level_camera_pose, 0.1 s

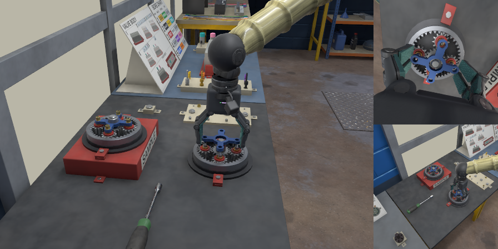R 90 443 745, -1 100 0, -99 -1 14, 99. Base. Camera 509, 0 47 88, 100 0 0
R522611436499600500401499514099 B500500500

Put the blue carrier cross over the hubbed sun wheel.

R522614436499600500401499514089
